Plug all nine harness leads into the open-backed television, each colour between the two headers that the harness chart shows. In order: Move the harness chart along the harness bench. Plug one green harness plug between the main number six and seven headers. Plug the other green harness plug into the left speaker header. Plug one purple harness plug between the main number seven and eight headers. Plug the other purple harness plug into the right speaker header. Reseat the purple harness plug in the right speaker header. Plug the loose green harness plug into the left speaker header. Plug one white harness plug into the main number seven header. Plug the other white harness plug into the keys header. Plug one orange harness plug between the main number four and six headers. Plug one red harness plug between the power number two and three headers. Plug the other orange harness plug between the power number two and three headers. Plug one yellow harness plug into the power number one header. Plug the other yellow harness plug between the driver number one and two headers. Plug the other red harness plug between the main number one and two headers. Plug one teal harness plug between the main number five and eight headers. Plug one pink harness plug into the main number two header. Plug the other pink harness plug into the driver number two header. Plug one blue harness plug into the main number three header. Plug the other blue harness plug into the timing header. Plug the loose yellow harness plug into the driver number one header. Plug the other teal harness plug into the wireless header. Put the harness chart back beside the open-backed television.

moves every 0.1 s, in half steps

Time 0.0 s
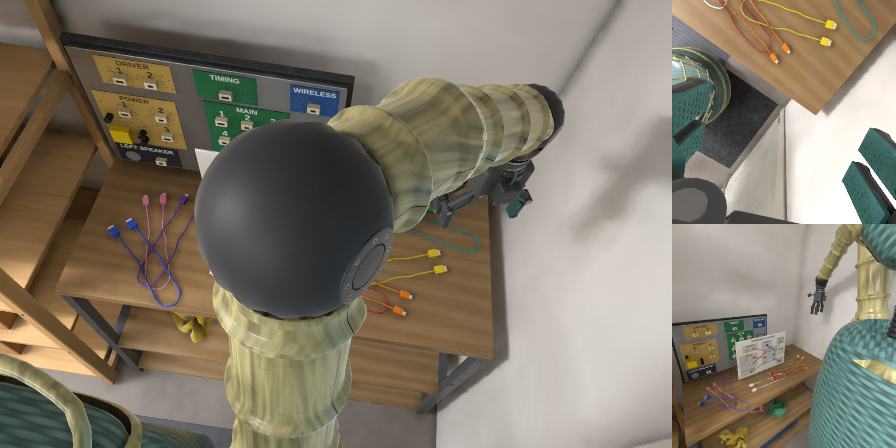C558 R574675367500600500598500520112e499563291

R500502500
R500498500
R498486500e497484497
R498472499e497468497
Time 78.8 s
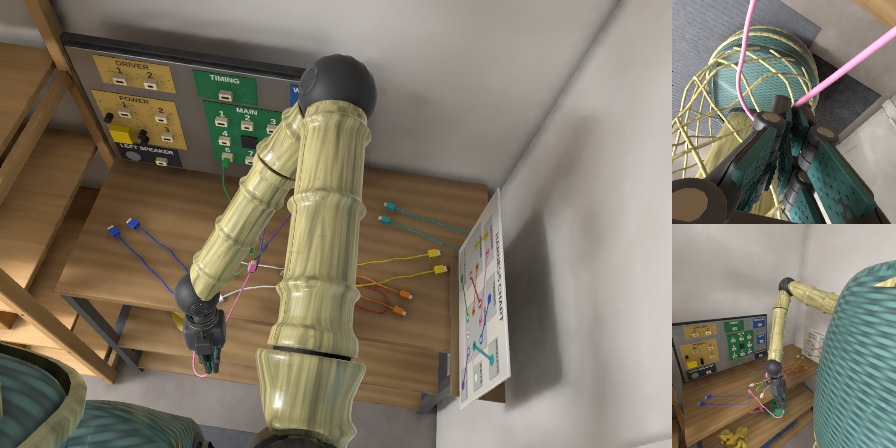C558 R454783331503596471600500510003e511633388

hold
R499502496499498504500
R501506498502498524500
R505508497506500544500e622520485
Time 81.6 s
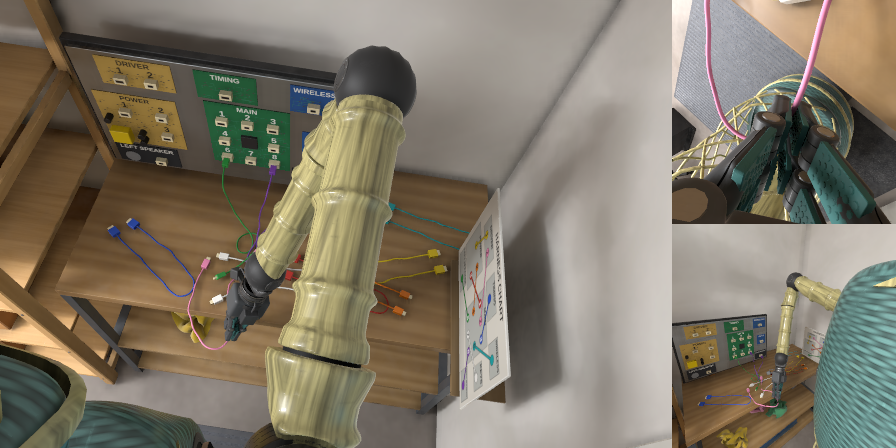C558 R462787351463590476591540511003e524625384

hold
hold
hold
hold
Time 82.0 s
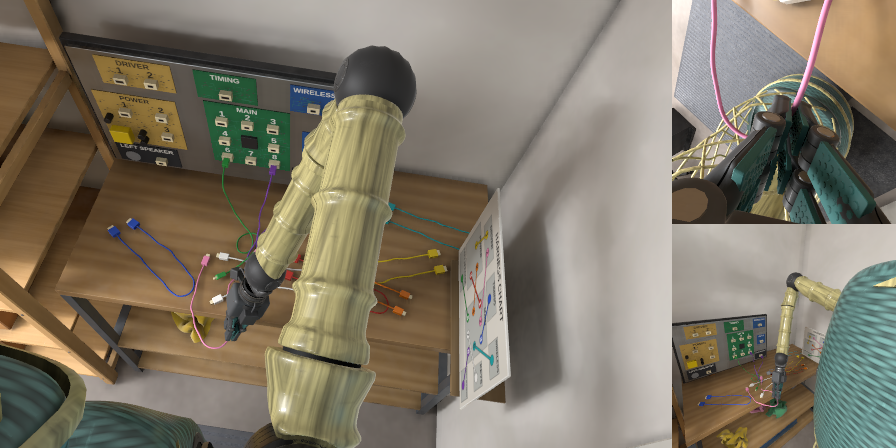C558 R462787351463590476591540511003e524625384

hold
hold
hold
hold
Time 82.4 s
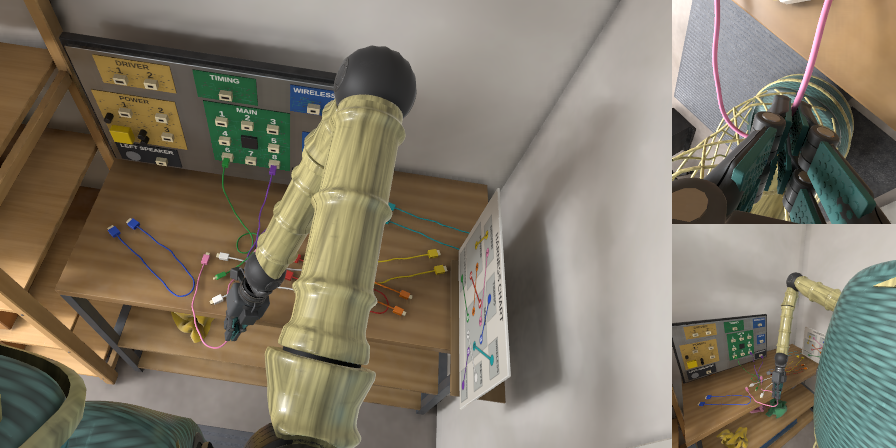C558 R462787351463590476591540511003e524625384

hold
hold
hold
hold
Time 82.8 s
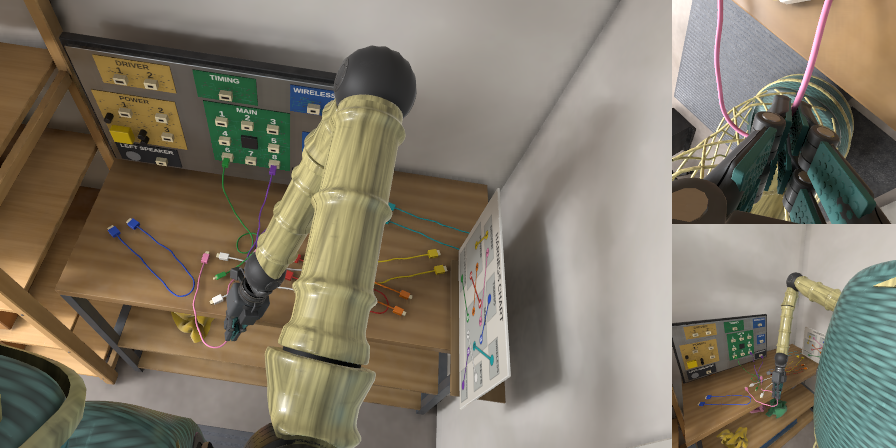C558 R462787351463590476591540511003e524625384

hold
hold
R502502501513502487500e548506493
R505500505527502473500
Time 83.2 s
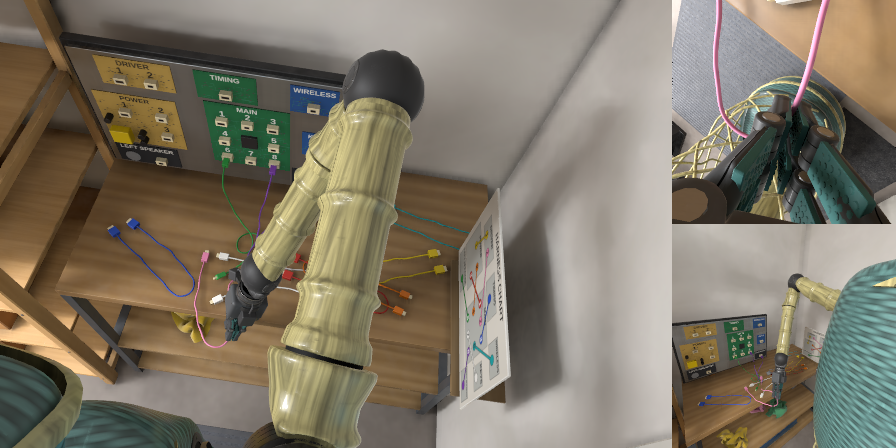C558 R462787351469593482593533513003e528626384

R507498511533504467500e546524495
R510498514537506458500e483514508
R509494519540506451500e424502518
R510492516525504459500
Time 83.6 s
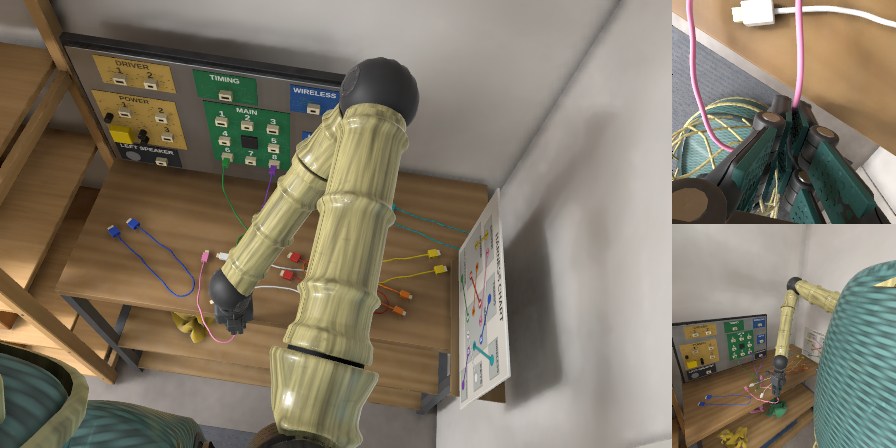C558 R465786355499600507599500515003e526631385

R511494512504504472500
R513498509485504487500
R510500508475502500500
R506500507471502507500
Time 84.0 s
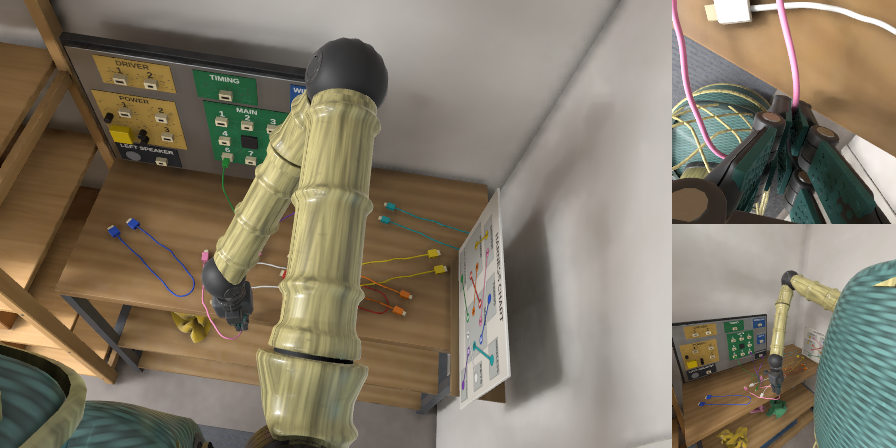C558 R467785356506600499599494513003e514624385

R506502507471502509500e491464490
R507508513477502506500e513488495
R515516519484502502500e531508499
R520524524e531516501
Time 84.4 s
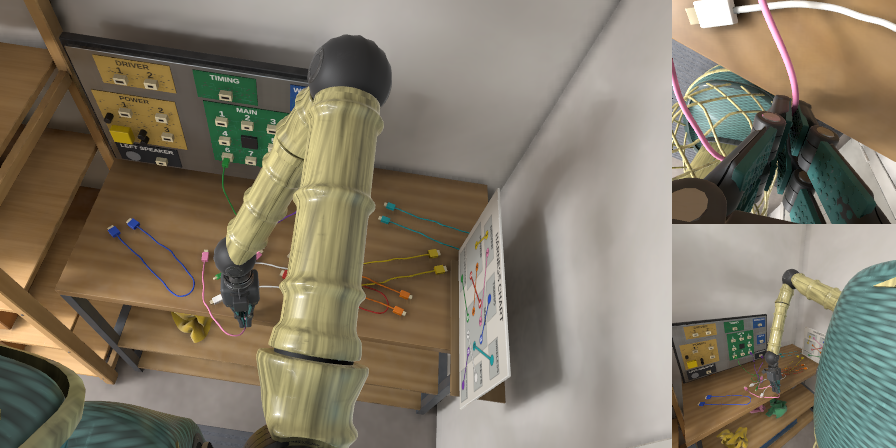C558 R470787360502598481599500512003e515622384

R522528524e525518502
R514520515500500500500e515508501
Re506496499
hold
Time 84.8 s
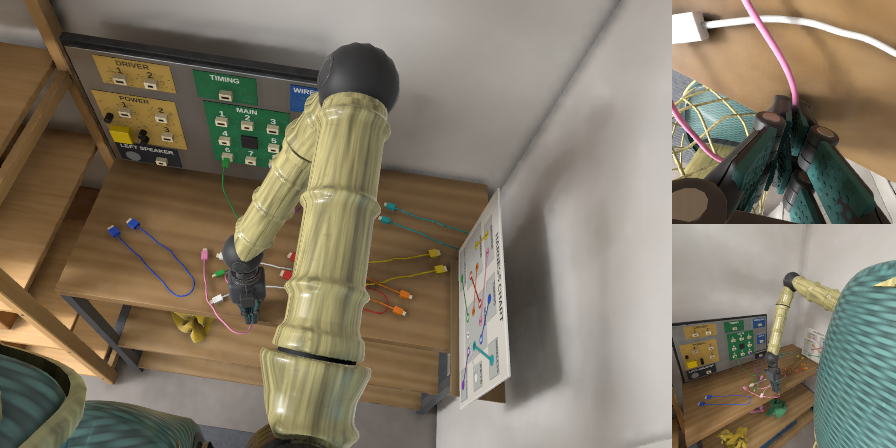C558 R472790363502598481599500512003e518625385

hold
hold
hold
hold
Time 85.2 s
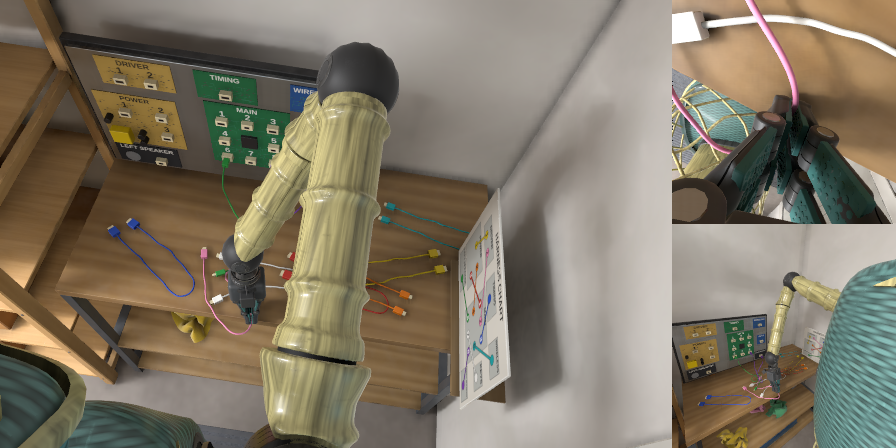C558 R472790363502598481599500512003e518625385

hold
R500502500500500500527
hold
hold
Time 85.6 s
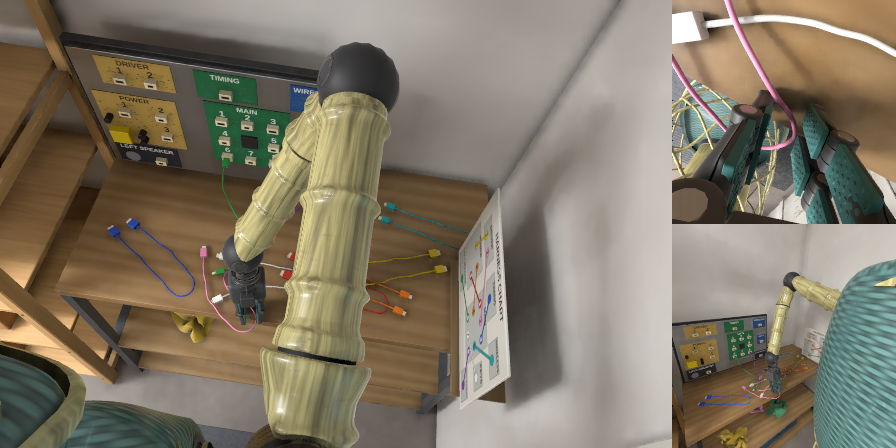C558 R472790363502598481599500512030e518625385

hold
R500496498
R500474498
R499452502500500500508
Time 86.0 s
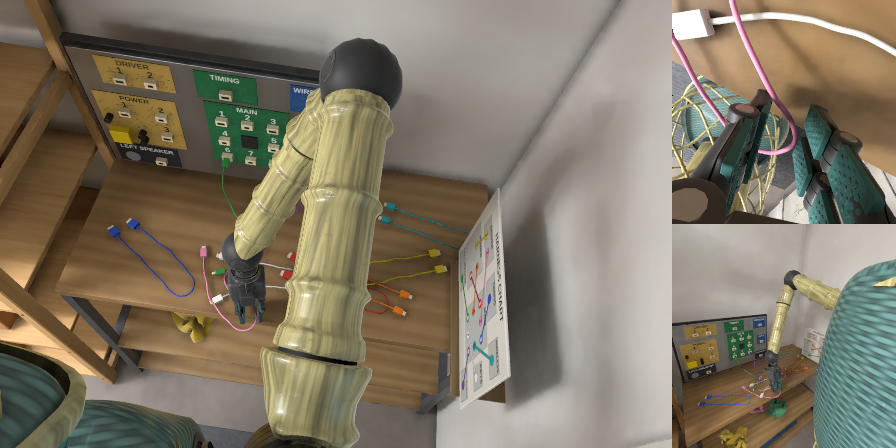C558 R472786363502598481599500512030e519623384

R500438516502502500500e537444475
R501436537504508499532e546446470
R501454574508514498500e542460476
R501470609510520500540e535476481
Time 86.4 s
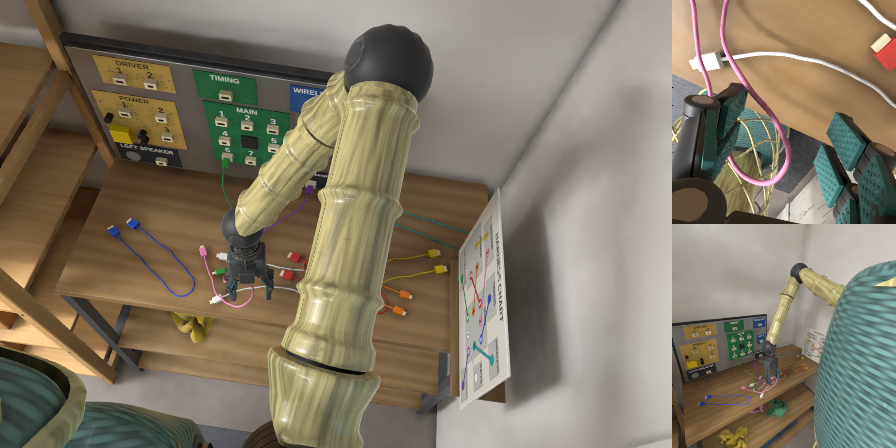C558 R472774374502599485600499504072e526613379

R500480621512524499529e526484488
R501480619514524499533e520490491
R500484597513518501500
R500488568509512502500
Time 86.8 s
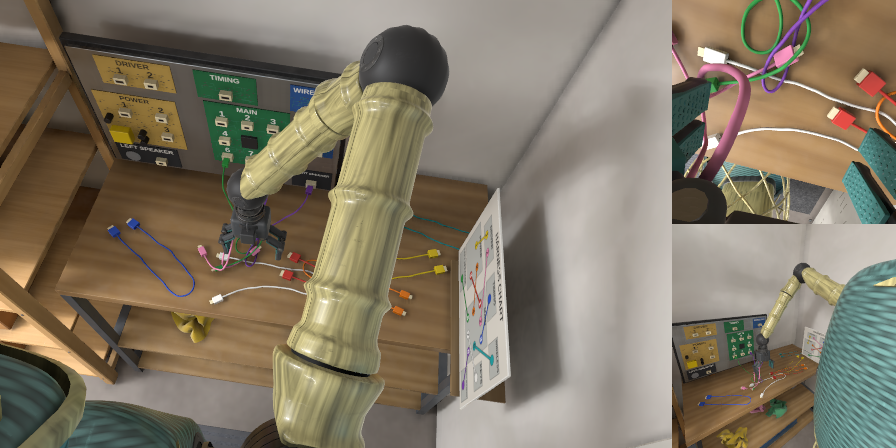C558 R472770398499600493599500489112e531612378

R500496533504506501500
hold
R500502500502500500500
hold
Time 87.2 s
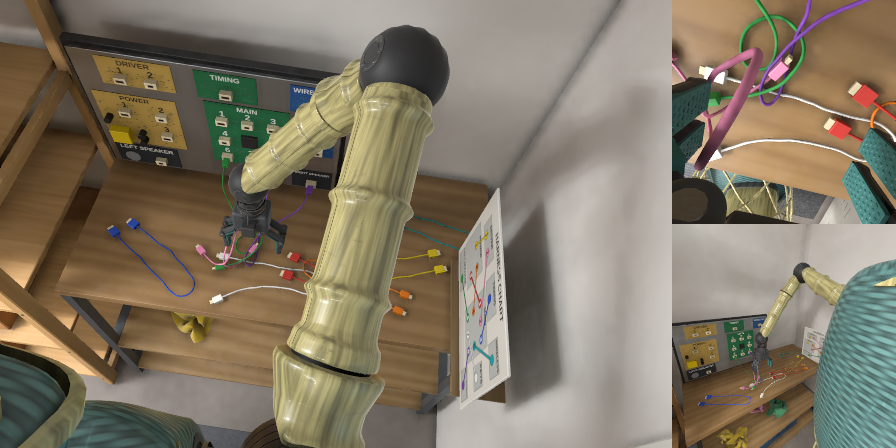C558 R473770400499600495599500487112e531612378

hold
hold
hold
hold
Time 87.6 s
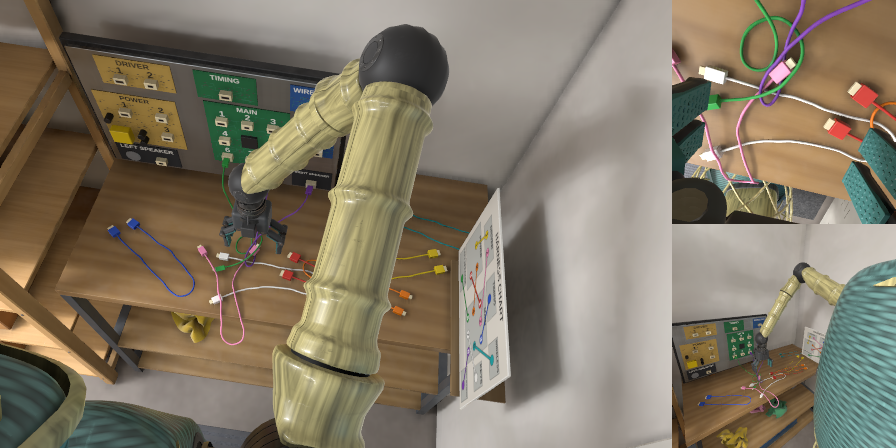C558 R473770400499600495599500487112e531611378

hold
hold
hold
hold
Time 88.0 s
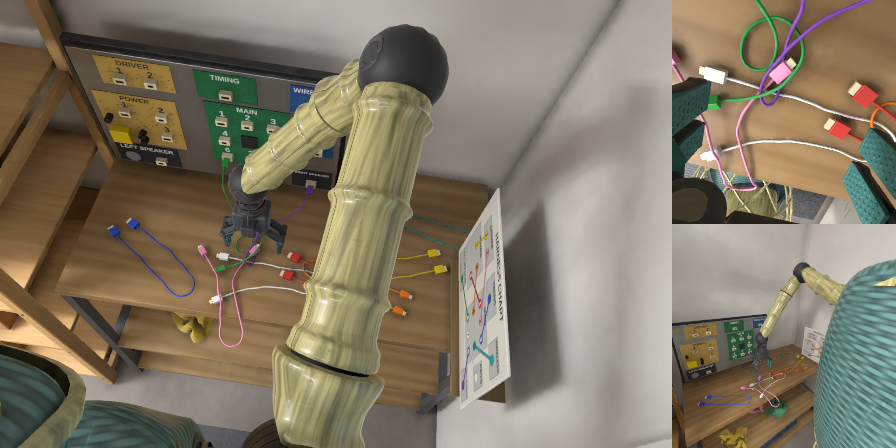C558 R472770400499600495599500487112e531611378

R480516519494512501482
R460530540490524502463e499554521
R452538550488528503500
R456534547488524503500
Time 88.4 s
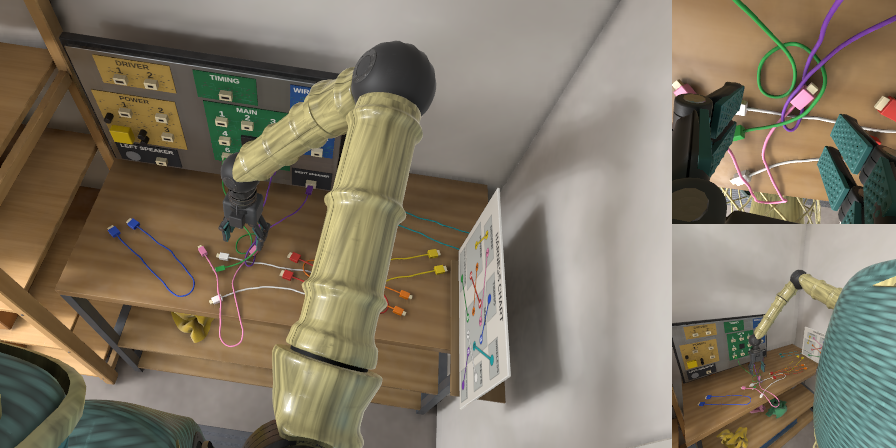C558 R465776409497599488596500471075e530621382

R472520527492514502500
hold
hold
hold
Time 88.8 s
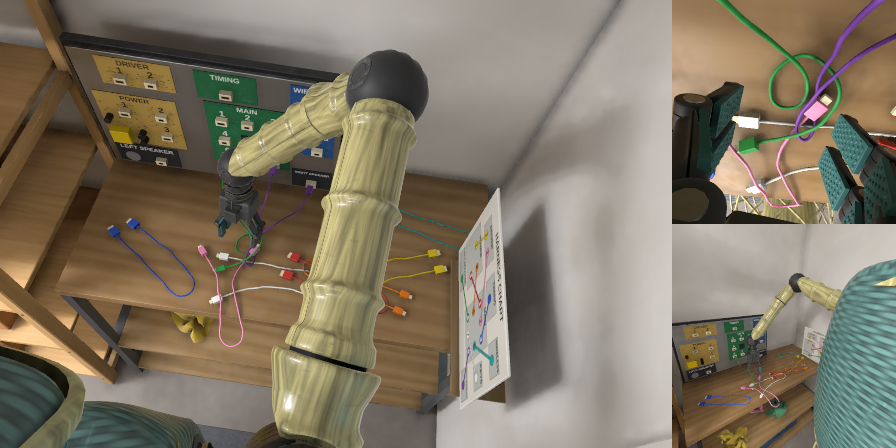C558 R462777411496599486595499467075e529626383

R504476501504498501495
R510448500508496500485e515444478
R521424501512492497500e523424468
R535420502514490497489e528418461
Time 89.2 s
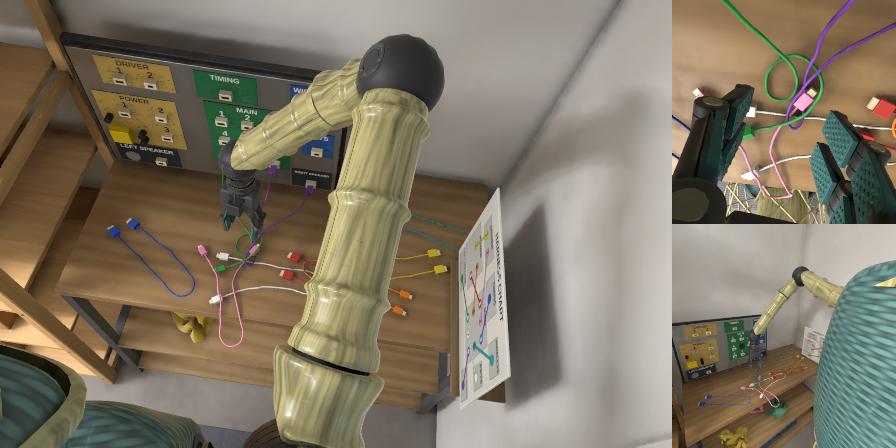C558 R465767411496600491596501470060e531616380

R559448513516488496500e536436463
R584490523516488496490e543466471
R602522531516488496500e544488479
R611534533515488494490e541498484
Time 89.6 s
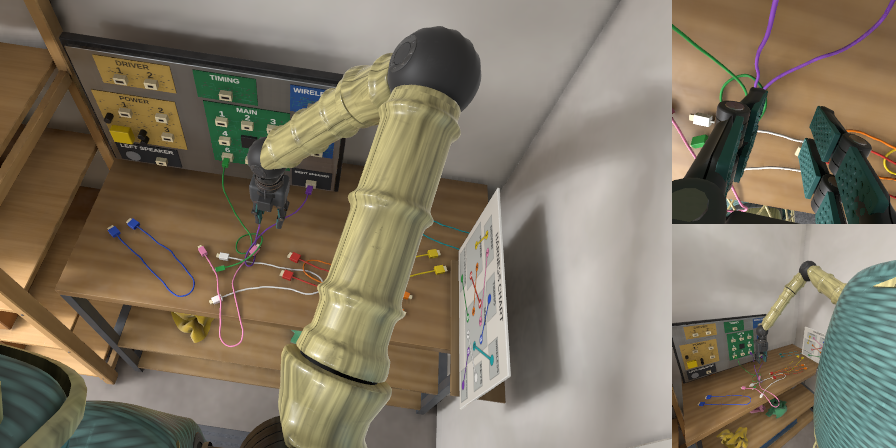C558 R484763416499600504598502481036e540608374

R605536535513490495500e538506489
R590532540513492495500e533510492
R564530553509494496500
R537526561
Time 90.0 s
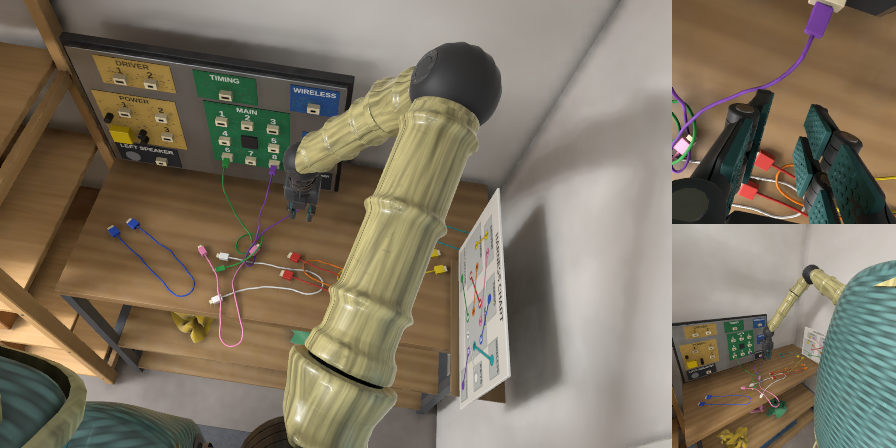C558 R501769425501599511599501486030e548612372

R519520555
R508512541502500500500
R503506522
hold
